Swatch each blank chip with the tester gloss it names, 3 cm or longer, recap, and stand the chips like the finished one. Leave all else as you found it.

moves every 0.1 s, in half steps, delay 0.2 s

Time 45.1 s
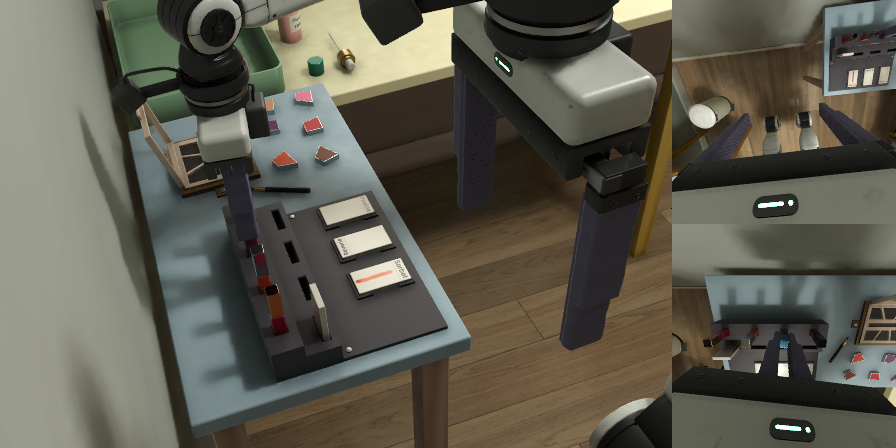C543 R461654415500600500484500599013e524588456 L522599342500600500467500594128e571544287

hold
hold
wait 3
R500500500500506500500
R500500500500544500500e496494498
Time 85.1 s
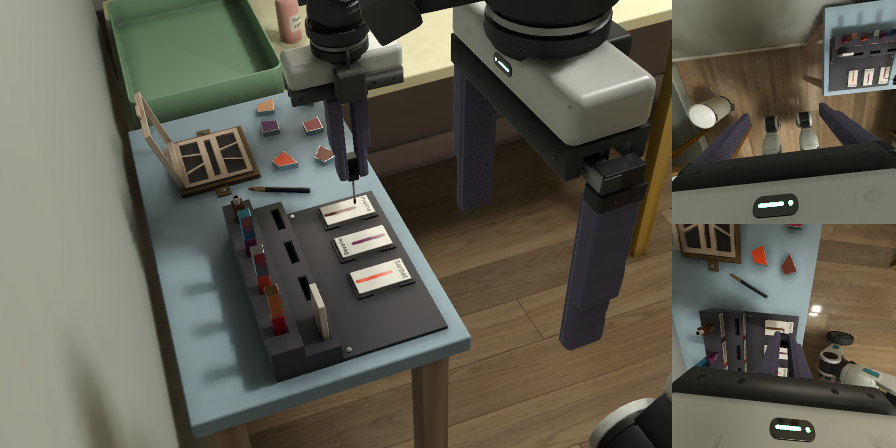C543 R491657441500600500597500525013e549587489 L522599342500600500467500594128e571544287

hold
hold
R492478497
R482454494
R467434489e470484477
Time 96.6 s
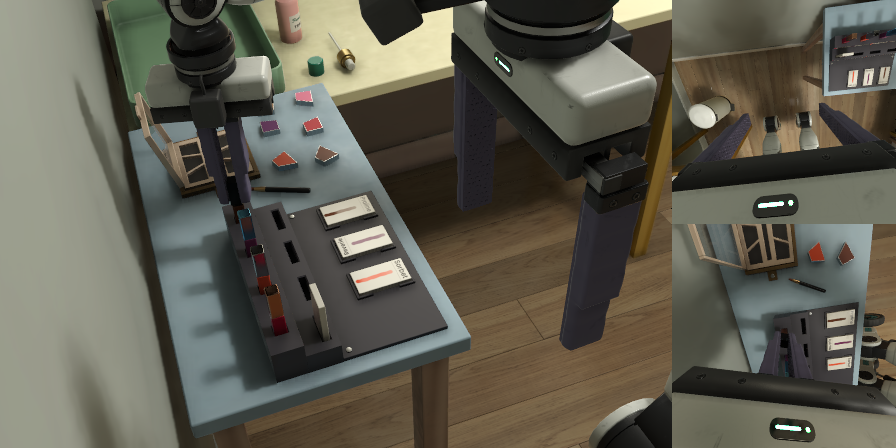C543 R456654430500600500600500500013e525590459 L522599342500600500467500594128e571544287

R500500500500604500500
R500500500500604500500e496498498
R500500500500604500500
R500500500500604500500
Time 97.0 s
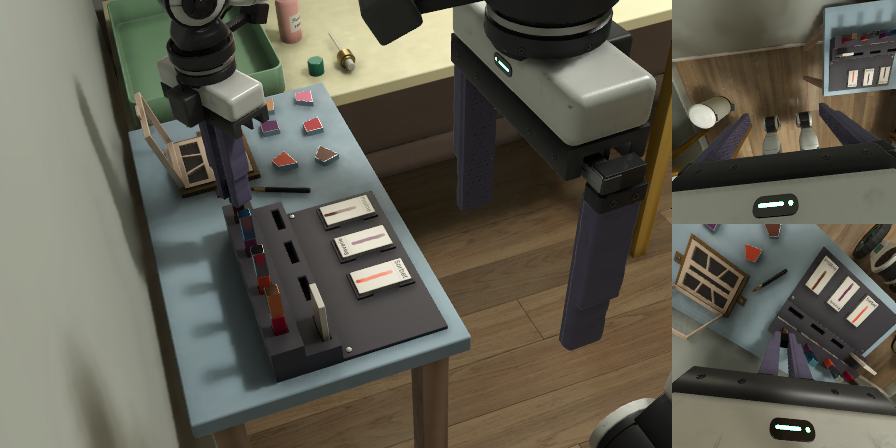C543 R456654430500600500562500422013e525590459 L522599342500600500467500594128e571544287

R500500500500604500500
R500500500500606500500
R500500500500606500500e502502500
R500500500500604500500
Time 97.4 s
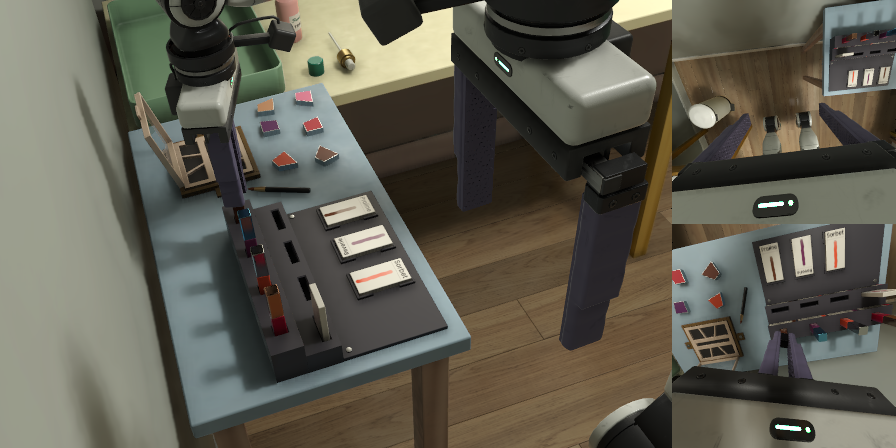C543 R456654430500600500487500401013e525591459 L522599342500600500467500594128e571544287

R500500500498604500500
R500502500500604500500
R500502498500604500500e500500500
R500502498500596500500
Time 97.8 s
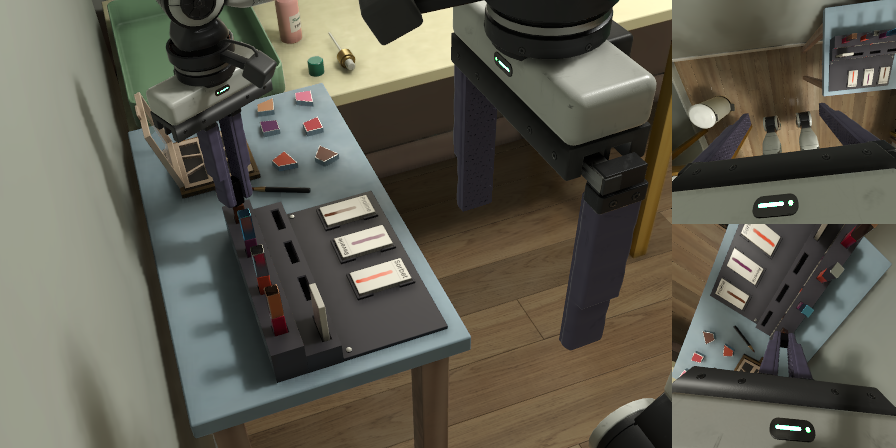C543 R456654430500600500420500440013e525592459 L522599342500600500467500594128e571544287

R500500498500560500500
R500500500500524500500
hold
hold
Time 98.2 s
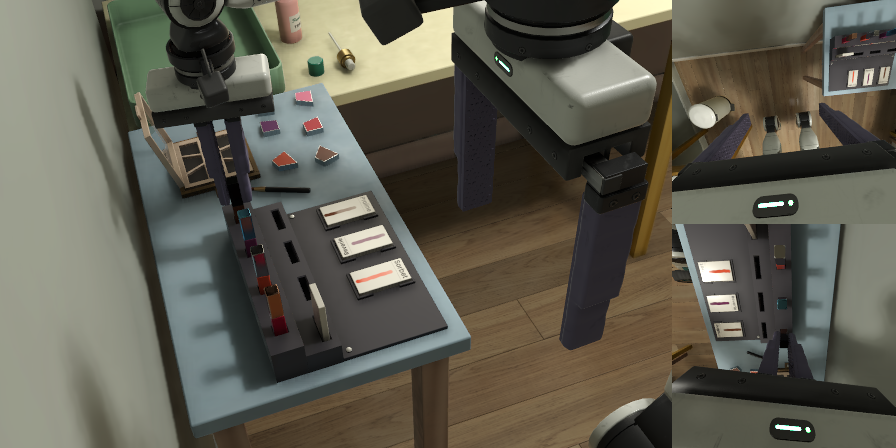C543 R456654430500600500401500490015e525592458 L522599342500600500467500594128e571545287

R500500500500504500532
hold
hold
hold
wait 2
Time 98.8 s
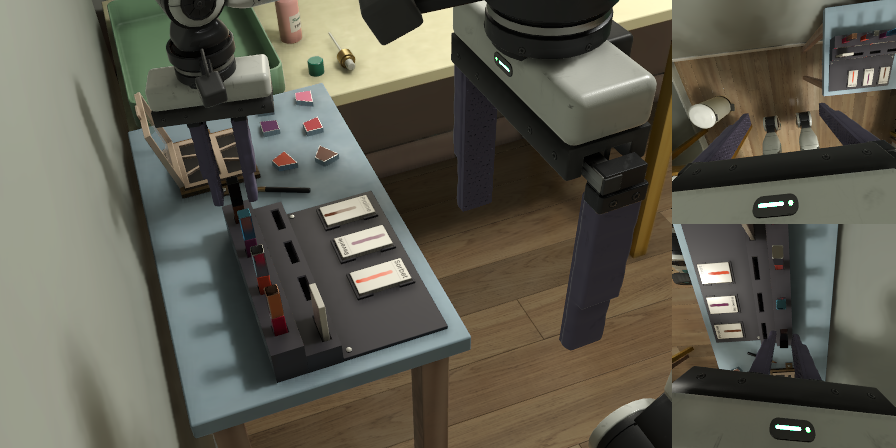C543 R456654430500600500400500491040e525592459 L522599342500600500467500594128e571545287

R500488500500496500500
R500468500500488500500
R504448500500476502500
R514440503500462502500
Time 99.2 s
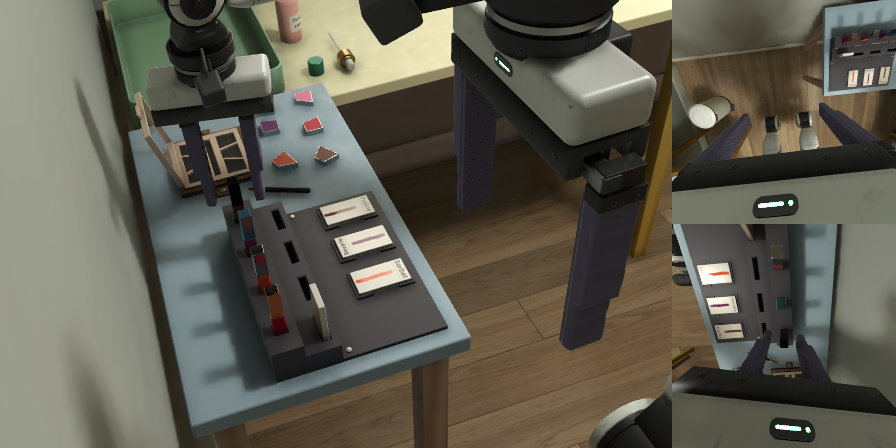C543 R456653430500600500400500491046e525592459 L522599342500600500467500594128e571545287

R535456513499446506500
R560490521499428510500e551500587
R578516525501416512500e568504598
R580526525501412512500e576502593
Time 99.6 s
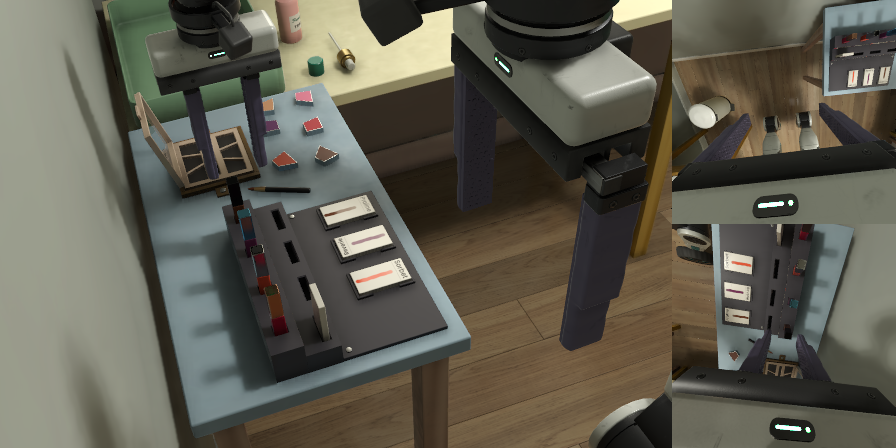C543 R460642431497600500407497463046e528588465 L522599342500600500467500594128e571545287

R574534522503412512500e577496581
R565544520507414515500e573490566
R555558517509414515500e566486554
R547568514511414515500
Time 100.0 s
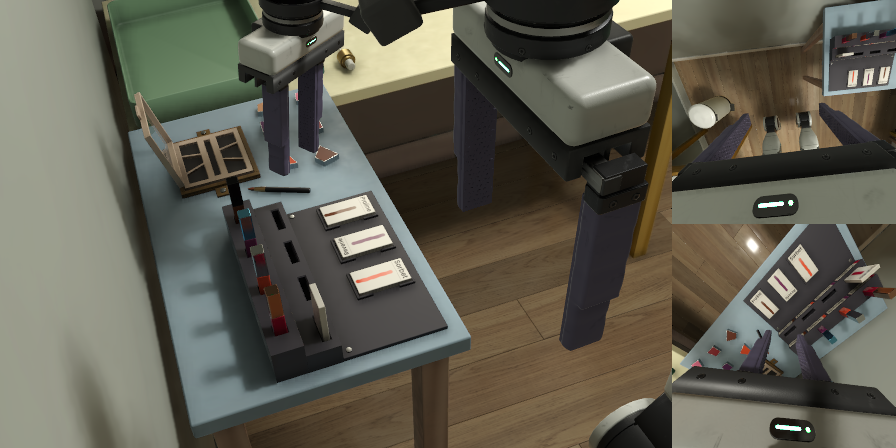C543 R474646436488599497443491418046e544588485 L522599342500600500467500594128e571544287

R535566509511424515500
R524554506509442513500
R512536505505464508500
R506518503504482502500
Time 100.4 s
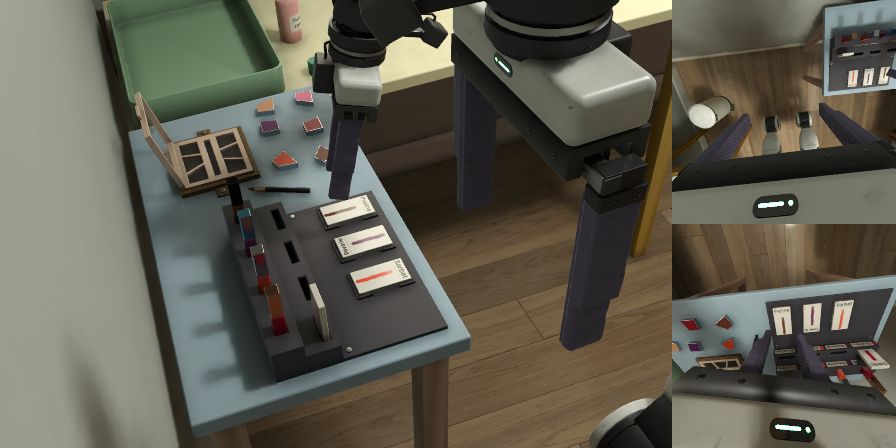C543 R487661439478597493512496401046e557586494 L522599342500600500467500594128e571545287

R502506500502494500500
hold
hold
hold
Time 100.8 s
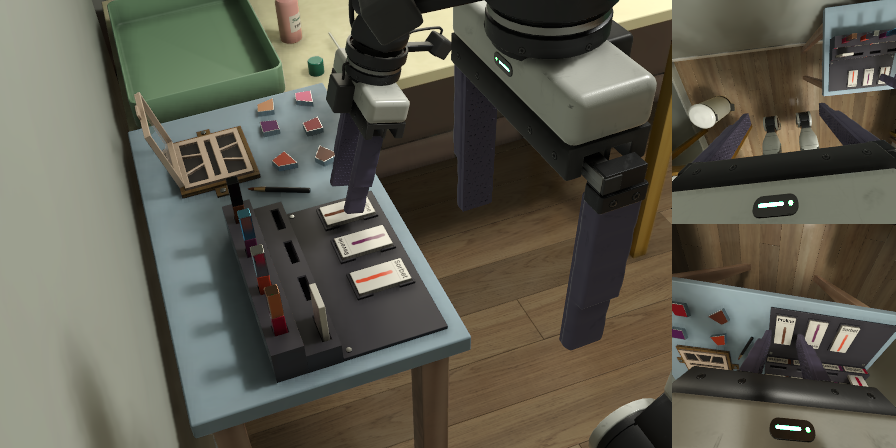C543 R488666440475597492530500405046e559585496 L522599342500600500467500594128e571544287

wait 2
R500512500
R500522502
R502528502
R502526500
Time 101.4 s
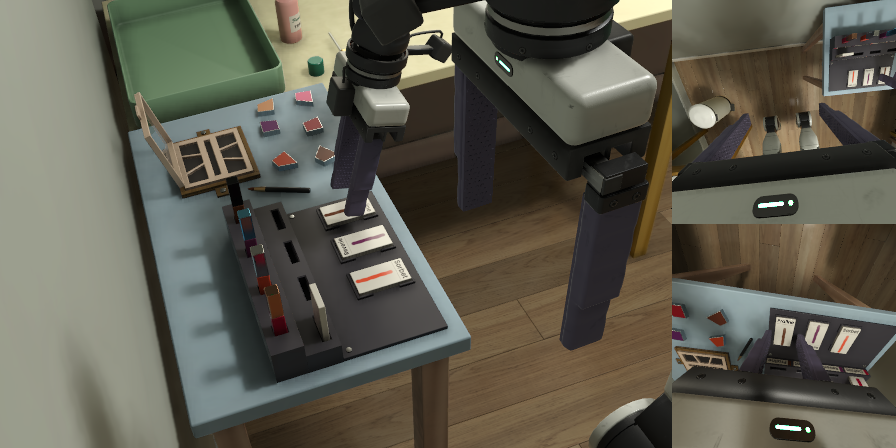C543 R488667440475597492530500404046e558586495 L522599342500600500467500594128e571544287

R500514500
R500504500
hold
hold
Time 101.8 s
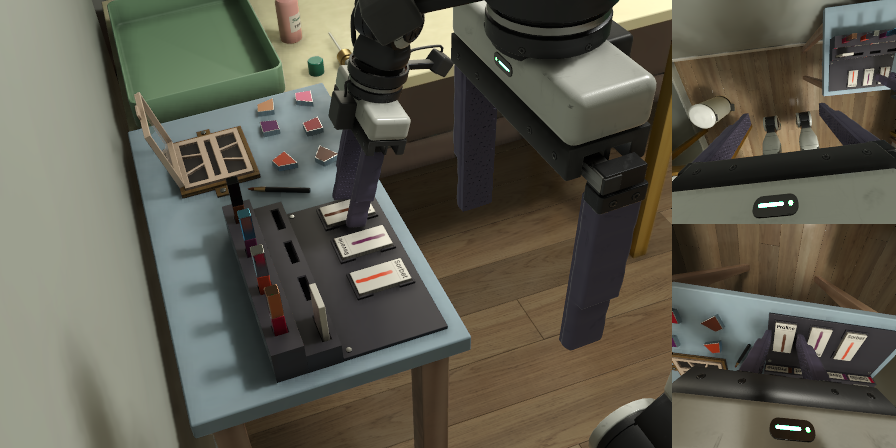C543 R489672440476597492529500404046e558587495 L522599342500600500467500594128e571544287

R500500500500500500485
hold
hold
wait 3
R500498500
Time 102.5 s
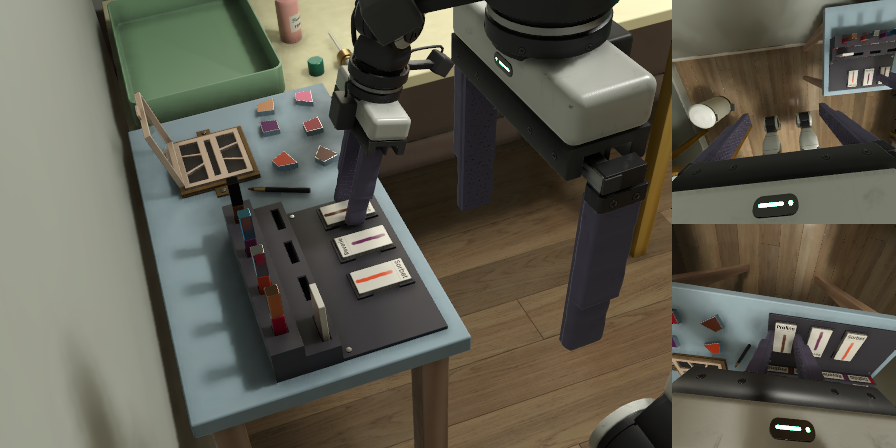C543 R489672440475597492529500404035e558587495 L522599342500600500467500594128e571544287

R498486500502494502495
R496472500503486506500
R492470497507462517500
R486474495514436527500
R484476495519426534500
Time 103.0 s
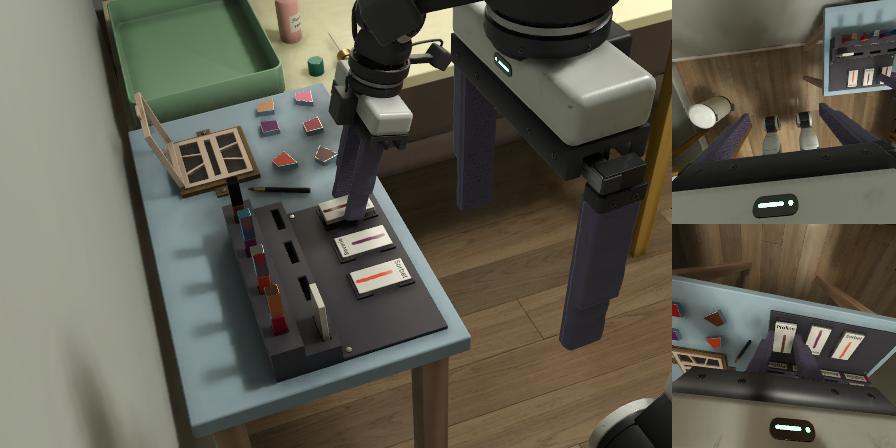C543 R488669440474596492534502406035e559586496 L522599342500600500467500594128e571544287

R484476495523428536500
R484476497527430536500
R482476494531430537500
R482478494533432539500
